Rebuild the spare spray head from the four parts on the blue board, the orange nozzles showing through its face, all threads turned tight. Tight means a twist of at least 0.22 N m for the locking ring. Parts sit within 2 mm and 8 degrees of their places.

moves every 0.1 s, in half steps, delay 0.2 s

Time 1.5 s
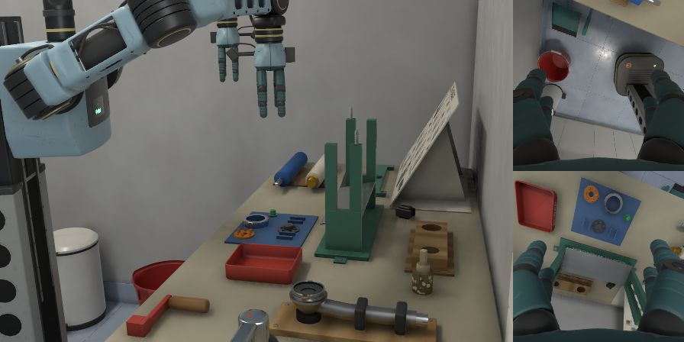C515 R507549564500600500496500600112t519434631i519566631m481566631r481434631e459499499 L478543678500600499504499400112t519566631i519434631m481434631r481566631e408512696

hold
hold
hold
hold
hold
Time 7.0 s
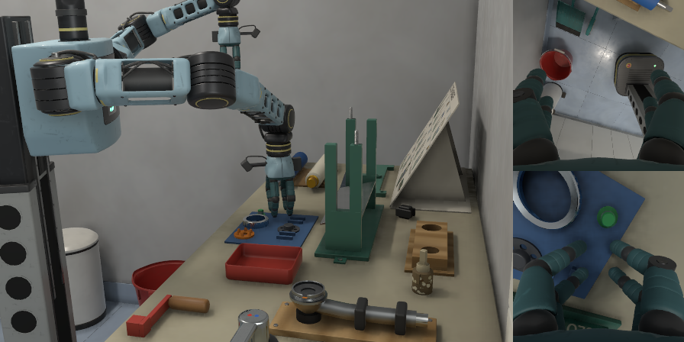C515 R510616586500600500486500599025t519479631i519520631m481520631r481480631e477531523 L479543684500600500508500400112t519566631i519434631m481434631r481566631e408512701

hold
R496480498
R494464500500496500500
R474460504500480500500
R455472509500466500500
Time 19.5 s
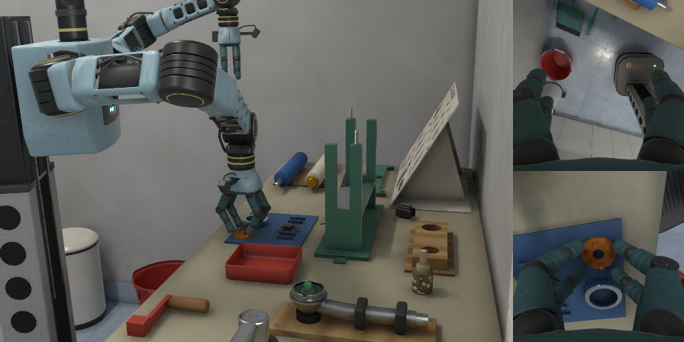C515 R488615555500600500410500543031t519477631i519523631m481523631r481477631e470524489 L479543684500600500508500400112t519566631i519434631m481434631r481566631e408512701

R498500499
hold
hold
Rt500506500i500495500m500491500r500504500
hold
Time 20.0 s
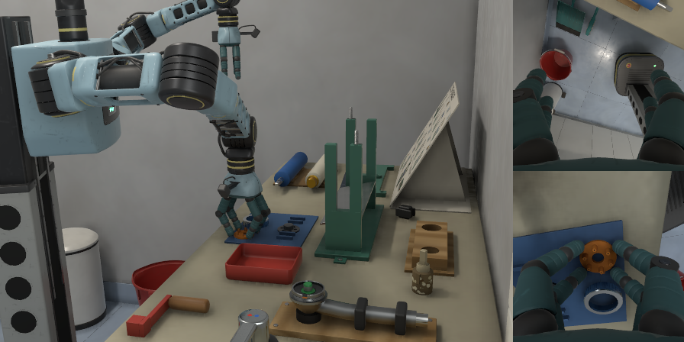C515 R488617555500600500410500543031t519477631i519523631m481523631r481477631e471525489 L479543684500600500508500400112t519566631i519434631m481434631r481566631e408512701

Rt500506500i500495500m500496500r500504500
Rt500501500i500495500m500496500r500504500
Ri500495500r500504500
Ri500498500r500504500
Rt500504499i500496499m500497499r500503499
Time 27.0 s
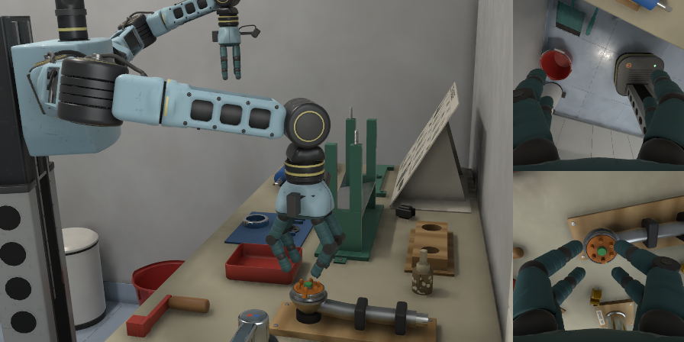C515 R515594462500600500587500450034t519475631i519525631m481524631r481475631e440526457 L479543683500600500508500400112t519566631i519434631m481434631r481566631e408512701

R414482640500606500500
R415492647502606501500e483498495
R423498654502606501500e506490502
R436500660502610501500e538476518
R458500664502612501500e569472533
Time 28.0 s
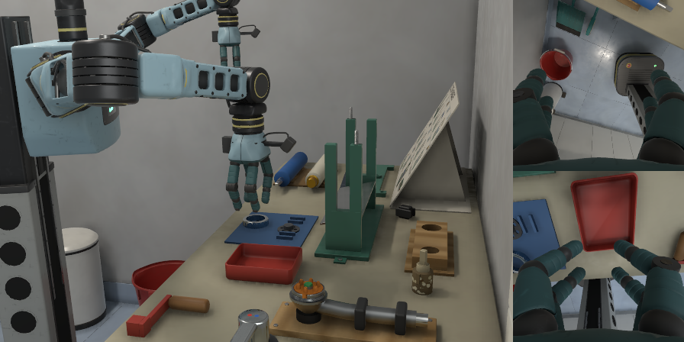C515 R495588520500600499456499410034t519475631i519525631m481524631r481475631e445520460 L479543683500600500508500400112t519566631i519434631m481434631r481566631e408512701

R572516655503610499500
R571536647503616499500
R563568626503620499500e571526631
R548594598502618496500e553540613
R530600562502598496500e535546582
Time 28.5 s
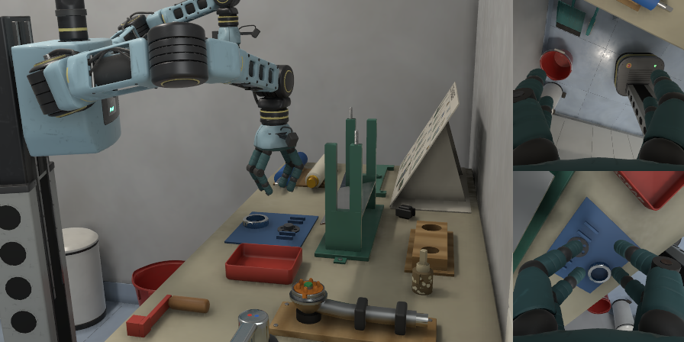C515 R508591551499600499406499466034t519475631i519525631m481524631r481475631e467516485 L479543684500600500508500400112t519566631i519434631m481434631r481566631e408512701

R517588533502574496500e519538549
R505558513503546497500e511528526
R501532503
R498512499501508498500
hold
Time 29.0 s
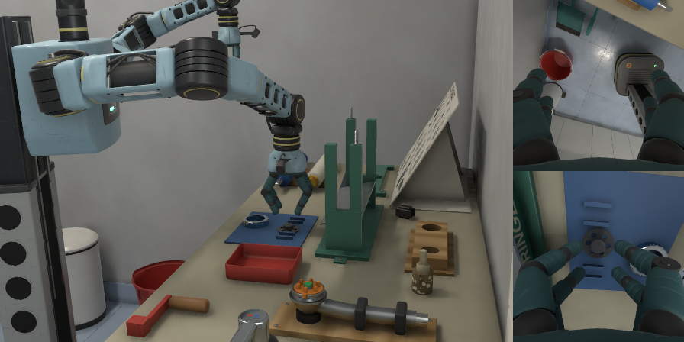C515 R513607561499600500402499522034t519475631i519525631m481524631r481475631e475523501 L479543684500600500508500400112t519566631i519434631m481434631r481566631e408512701

R498500499
hold
R499510497
R499530497
R497544497
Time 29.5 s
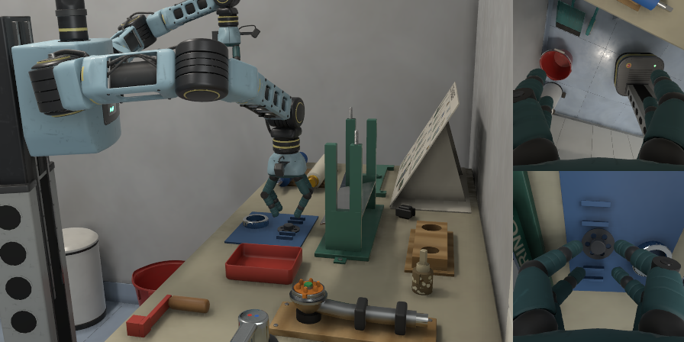C515 R513608562500600500403500524034t519475631i519525631m481524631r481475631e475524502 L479543684500600500508500400112t519566631i519434631m481434631r481566631e408512701

R497548497
R498536499
R498522499
hold
hold
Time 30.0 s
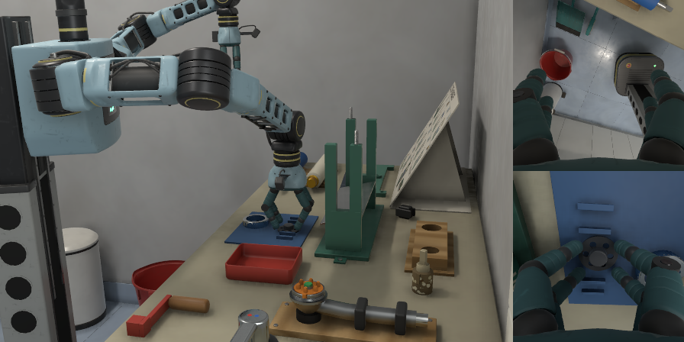C515 R513616561500600500403500524034t519475631i519525631m481524631r481475631e475528503 L479543684500600500508500400112t519566631i519434631m481434631r481566631e408512701

hold
hold
hold
hold
R497500497
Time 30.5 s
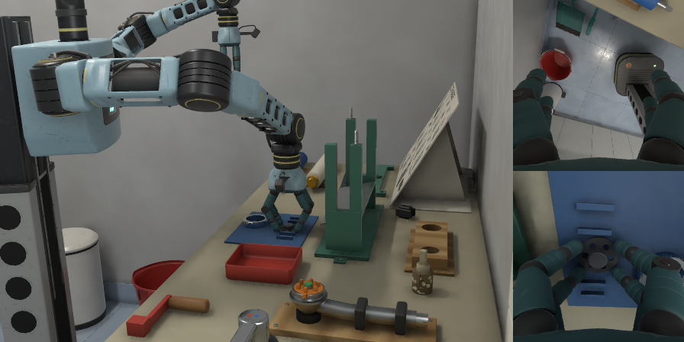C515 R513617562500600500403500524034t519475631i519525631m481524631r481475631e475528503 L479543684500600500508500400112t519566631i519434631m481434631r481566631e408512701

R498500495
hold
hold
hold
Rt500505500i500495500m500495500r500506500
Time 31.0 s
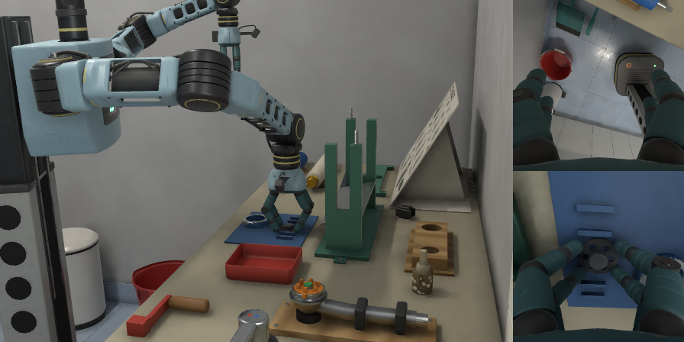C515 R513617561500600500403500524034t519475631i519525631m481524631r481475631e475528503 L479543684500600500508500400112t519566631i519434631m481434631r481566631e408512701

R498498499
Rt500505500i500495500m500495500r500506500
Rt500505500i500495500m500495500r500505500
Rt500501500i500499500m500499500r500502500
Rt500503499i500494498m500494498r500507498
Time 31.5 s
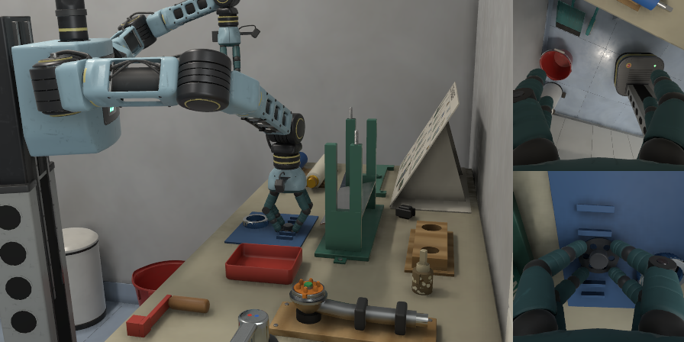C515 R513617561500600500403500524025t519480631i519521631m481520631r481481631e475528503 L479543684500600500508500400112t519566631i519434631m481434631r481566631e408512701

Rt500507497i500489496m500489496r500512495
Rt500509497i500486495m500486495r500515494
R499496497
R499476497r500514495
R497448497500502500500
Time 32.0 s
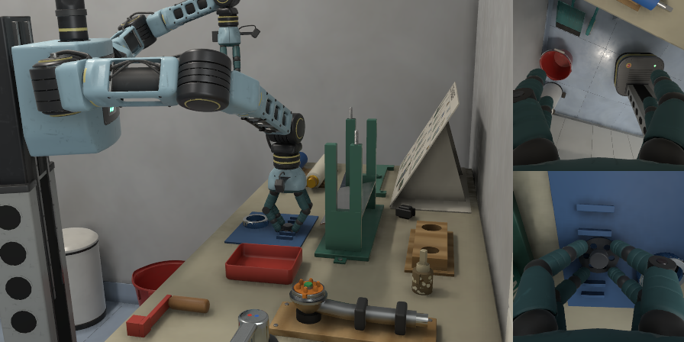C515 R513617561500600500403500524024t519481631i519521631m481519631r481481631e475528503 L479543684500600500508500400112t519566631i519434631m481434631r481566631e408512701

R495412491500506500500
R491386479500512500500
R481376453500516500500
R470382420500518500500
R457408389500520500500
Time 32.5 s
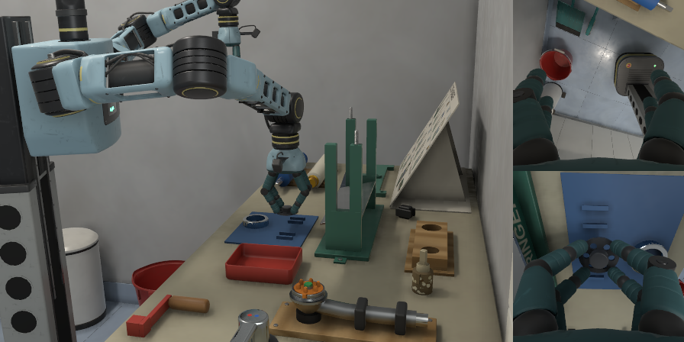C515 R513603560500600500404500527024t519481631i519521631m481519631r481481631e474523500 L479543684500600500508500400112t519566631i519434631m481434631r481566631e408512701

R450440365499518502500e428470381
R447468350499518502500e416488379
R448486344501516503500e405504380
R456496339499516502500
R466500336499516502500
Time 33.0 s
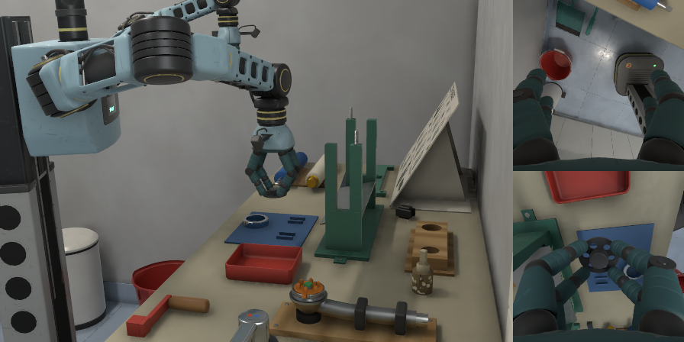C515 R505588536501600500408501539024t519481631i519521631m481519631r481481631e462514478 L479543684500600500508500400112t519566631i519434631m481434631r481566631e408512701

R482502334499518502500
R497502334499518502500
R514502335499518502500
R530502335497516501500
R543502338497516501500
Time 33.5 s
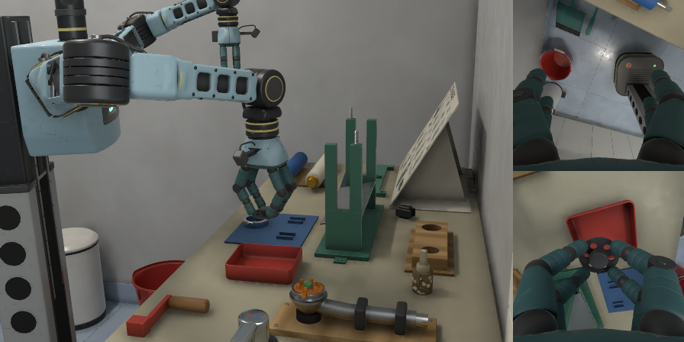C515 R501588504501600501413500550024t519481631i519521631m481519631r481482631e442519458 L479543683500600500508500400112t519566631i519434631m481434631r481566631e408512701

R551502341497516501500
R555506347497516501500
R554512355497516501500
R544522384496514498500
R533528416496512498500
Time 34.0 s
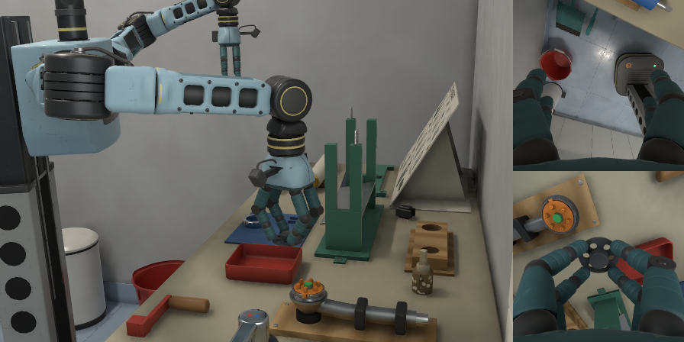C515 R511588473499600501419499559024t519481631i519521631m481519631r481481631e436523455 L479543683500600500508500400112t519566631i519434631m481434631r481566631e408512701

R518522451
hold
R502504490
hold
hold
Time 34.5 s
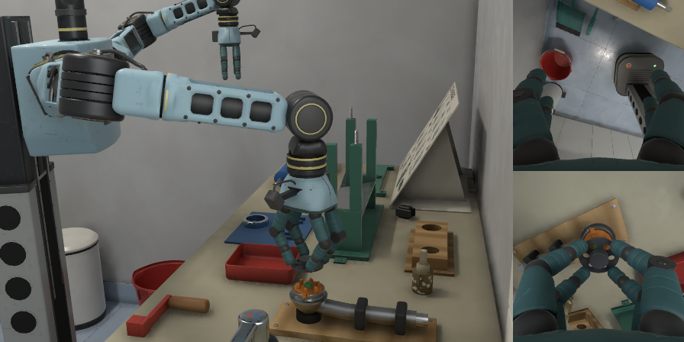C515 R516592459500600500423499564024t519481631i519521631m481519631r481482631e441524457 L479543683500600500508500400112t519566631i519434631m481434631r481566631e408512701

hold
hold
hold
R497498503
hold
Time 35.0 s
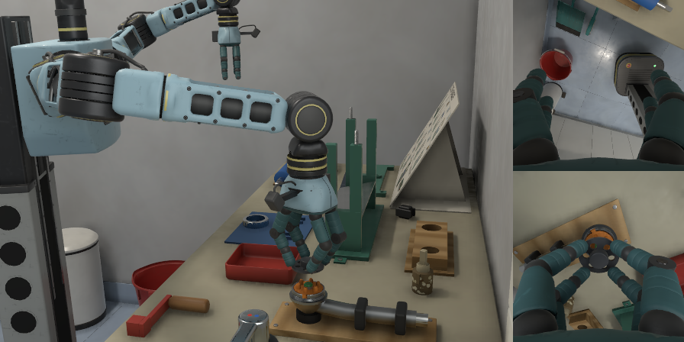C515 R516593459500600500423500564024t519481631i519521631m481519631r481482631e441524457 L479543683500600500508500400112t519566631i519434631m481434631r481566631e408512701

hold
hold
R499516502500502500500
R499530502
R499540502500504500500
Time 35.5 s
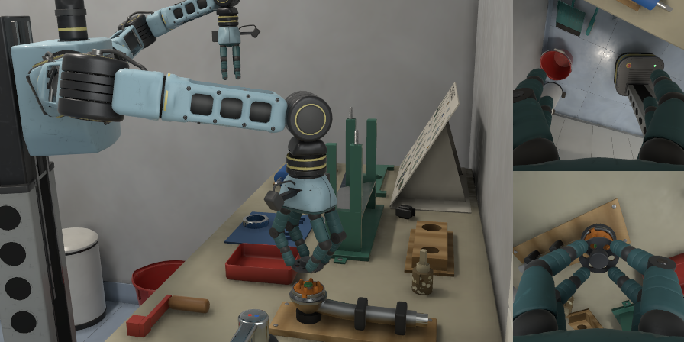C515 R516593459500600500423500564024t519481631i519521631m481519631r481482631e441524457 L479543683500600500508500400112t519566631i519434631m481434631r481566631e408512701

R499540502
R497534501
R497526501
R498516499
hold
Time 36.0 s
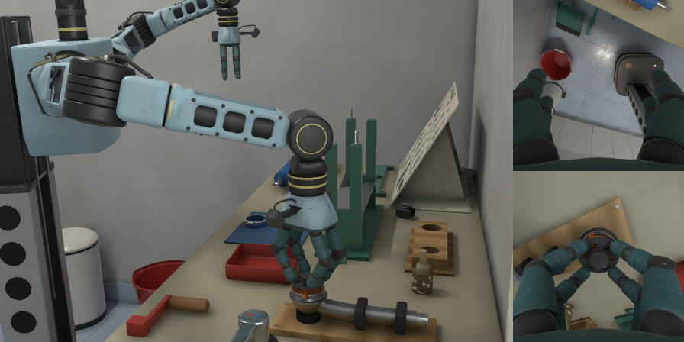C515 R517600459500600500424500565024t519481631i519521631m481519631r481482631e442526458 L479543683500600500508500400112t519566631i519434631m481434631r481566631e408512701

hold
hold
hold
Rt499506498i500488496m500489496r500511496
Rt499496500i500499499m500500499r500499499
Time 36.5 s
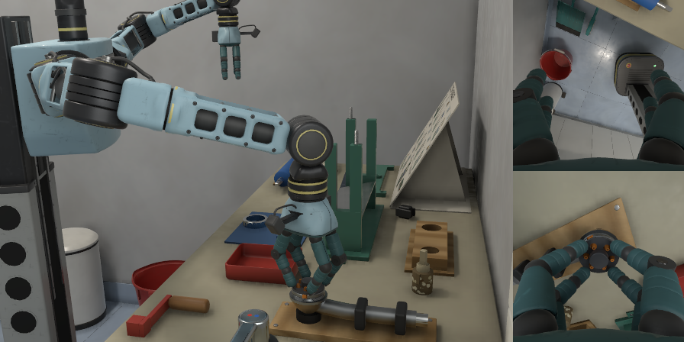C515 R517602459500600500424500566024t519481631i519521631m481519631r481482631e443526458 L479543683500600500508500400112t519566631i519434631m481434631r481566631e408512701

R497498501t499486500i500512500m500513500r500486500
Rt499483500i500517500m500518500r500482500
Rt500485500r500483500
Rt500493500
Ri500504500
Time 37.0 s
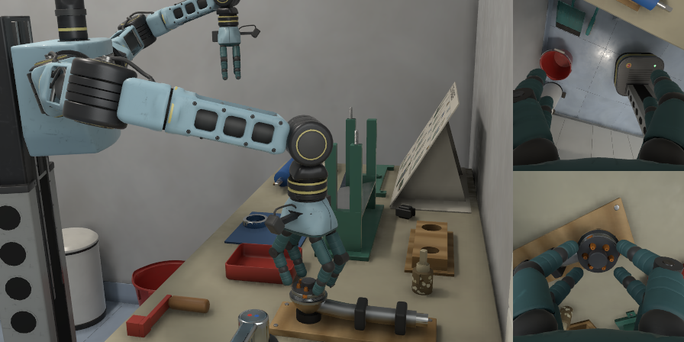C515 R517602459500600500424500565047t518467631i519531631m481530631r481470631e442526458 L479543683500600500508500400112t519566631i519434631m481434631r481566631e408512701

hold
hold
R498496499
R497482501
R498458504501496498500
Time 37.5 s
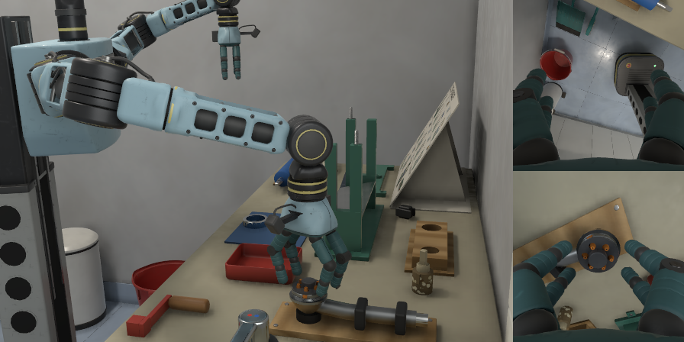C515 R517602459500600500424500566058t518463631i519537631m481537631r481463631e442526458 L479543683500600500508500400112t519566631i519434631m481434631r481566631e408512701

R494438526501484498500
R486426566500466500500
R478436606500452500500e493480497
R473456638499444502500e503480503
R469476658502442501500e515478511
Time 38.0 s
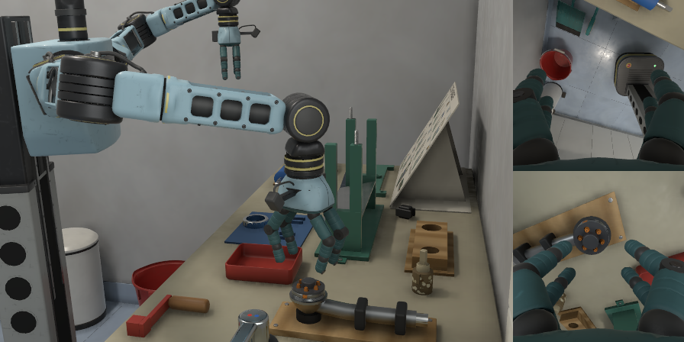C515 R516592465501600500418500557058t518463631i519537631m481537631r481463631e440525457 L479543683500600500508500400112t519566631i519434631m481434631r481566631e408512701

R465490667501444503500e527482518
R464496669502446501500e538482524
R464498669502446501500
R464498671502446501500
R464500671502446501500
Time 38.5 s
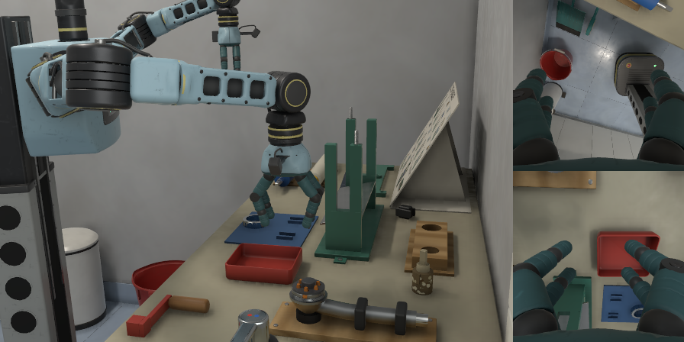C515 R510588496500600499402500522058t518463631i519537631m481537631r481463631e443521459 L479543683500600500508500400112t519566631i519434631m481434631r481566631e408512701

R464500671502446501500
R464502671502446501500e576478577
R464500671502446501500e579478591
R464502671502448501500e578480604
R464508669502446501500
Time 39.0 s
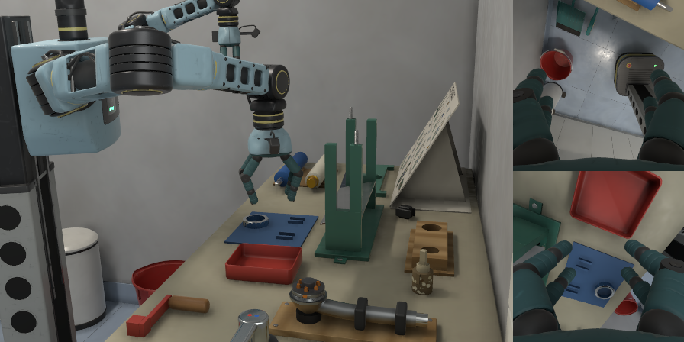C515 R503588530500600499401500485058t518463631i519537631m481537631r481463631e456517469 L479543684500600500508500400112t519566631i519434631m481434631r481566631e408512701

R464522669504442502500
R467548653504438502500
R470582628504434502500
R477600592502440501500
R484598554503452499500
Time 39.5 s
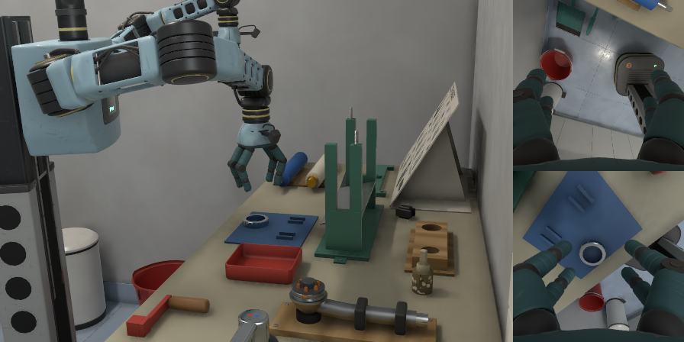C515 R497592563500600499415499448058t518463631i519537631m481537631r481463631e470516492 L479543684500600500508500400112t519566631i519434631m481434631r481566631e408512701

R491574527503468499500
R494544510
hold
hold
hold
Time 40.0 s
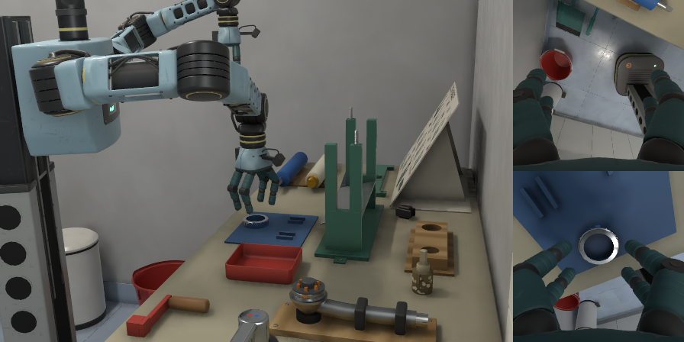C515 R495607572500600500431499427058t518463631i519537631m481537631r481463631e475524504 L479543684500600500508500400112t519566631i519434631m481434631r481566631e408512701

R499500497
R499504497
R499520497
R497538497
R497548497
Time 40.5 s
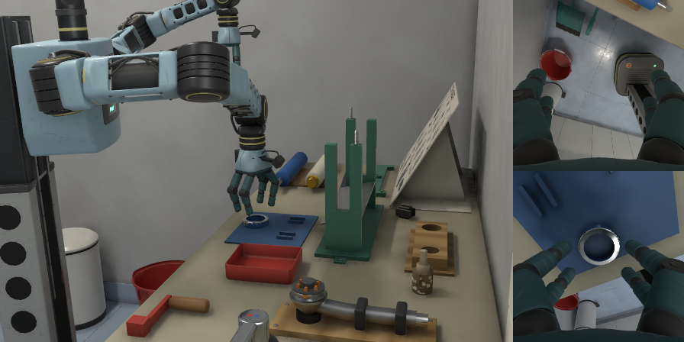C515 R495608573500600500432500427058t518463631i519537631m481537631r481463631e475525504 L479543684500600500508500400112t519566631i519434631m481434631r481566631e408512701

R497546497e502518510
R499530497
hold
hold
R498500499
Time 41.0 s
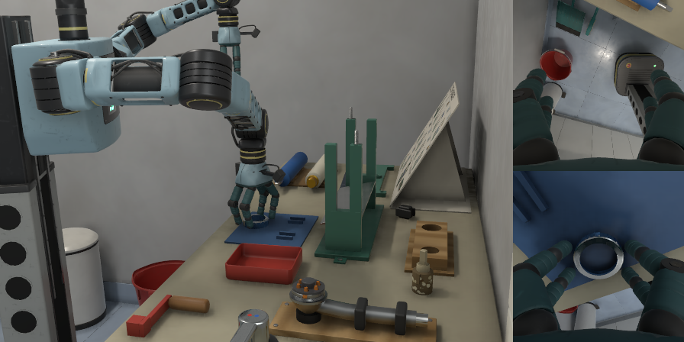C515 R494616572500600500432500427058t518463631i519537631m481537631r481463631e476528505 L479543684500600500508500400112t519566631i519434631m481434631r481566631e408512701

hold
hold
Rt500511500i500489500m500489500r500512500
Rt500503500i500495500m500495500r500505500
Rt500504500
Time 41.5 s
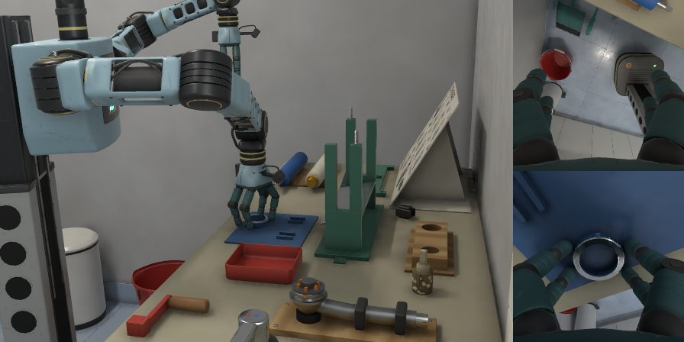C515 R494617572500600500432500427058t518463631i519537631m481537631r481463631e476529506 L479543684500600500508500400112t519566631i519434631m481434631r481566631e408512701

Rr500505500
hold
hold
Rt500502499i500496499m500496499r500503499
Rt500506499i500490498m500490498r500508498
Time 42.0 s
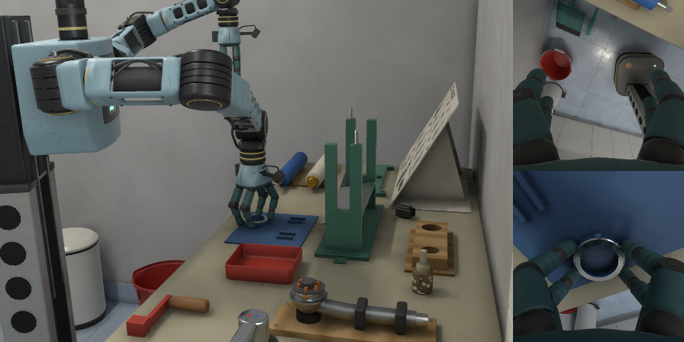C515 R494617572500600500432500427048t518468631i519533631m481532631r481471631e476529506 L479543684500600500508500400112t519566631i519434631m481434631r481566631e408512701

Rt500509498i500485497m500485497r500513497
hold
R498486499r500513497
R498466499500498500500m500488498
R498434495500486500500
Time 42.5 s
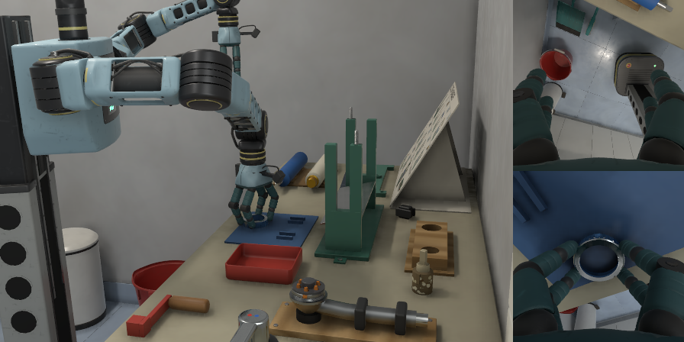C515 R494617572500600500432500427044t519470630i519530631m481530631r481471631e476529506 L479543684500600500508500400112t519566631i519434631m481434631r481566631e408512701

R498402488500468500500r500513497
R499382467500446500500
R499378439500428500500
R499394404500420500500
R500422374499420502500
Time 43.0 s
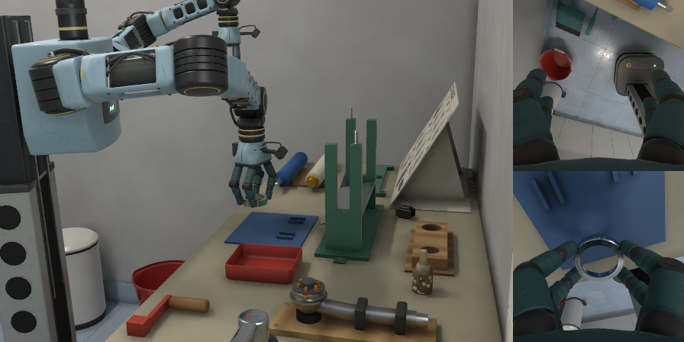C515 R494601570500600500447500415044t519471630i519530631m481530631r481471631e475522501 L479543684500600500508500400112t519566631i519434631m481434631r481566631e408512701

R500452353499424502500
R501476342499428502500
R502492338499430502500e415510387
R505498337497432501500
R511500338497434501500
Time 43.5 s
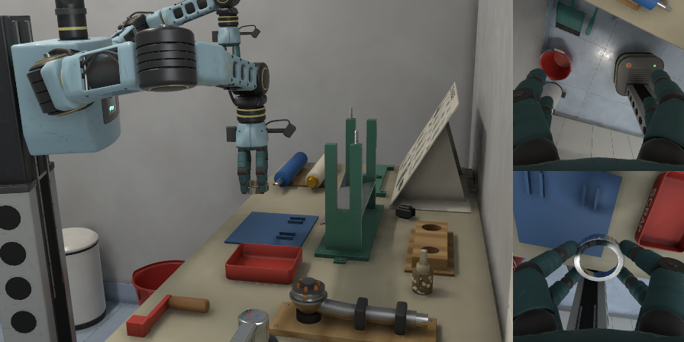C515 R495588544500600501497501400044t519471630i519530631m481530631r481471631e464517479 L479543684500600500508500400112t519566631i519434631m481434631r481566631e408512701

R517500338498434499500
R523502336498434499500
R529502337498434499500
R534502339497434501500
R542502342497434501500
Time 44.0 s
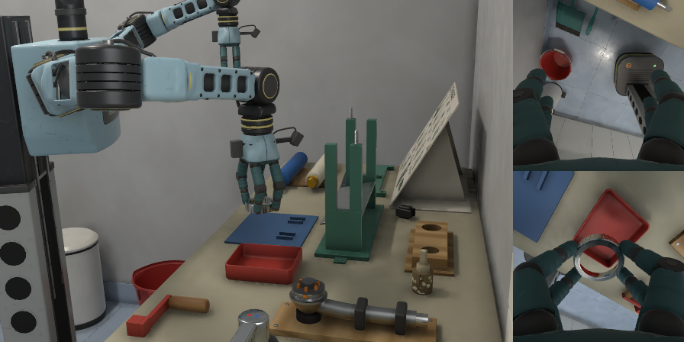C515 R499588512500600501542501409044t519471630i519530631m481530631r481471631e446521460 L479543684500600500508500400112t519566631i519434631m481434631r481566631e408512701

R546502343497434501500
R550502343498434499500e487502495
R550504348498434499500
R551508352498434499500
R544516373498440499500
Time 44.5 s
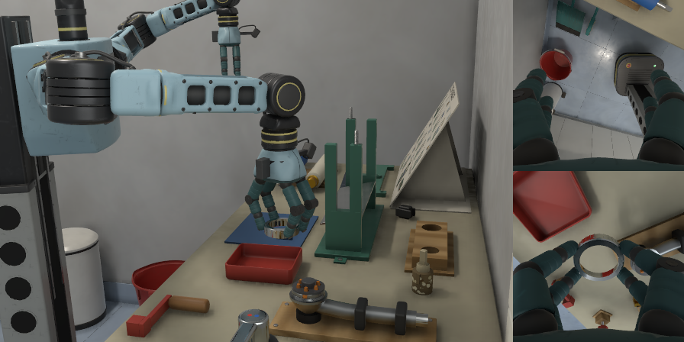C515 R508588481499600501578501437044t519471630i519530631m481530631r481471631e437525455 L479543683500600500508500400112t519566631i519434631m481434631r481566631e408512701

R533526401498448499500
R521526435496462498500
R510518465
hold
hold
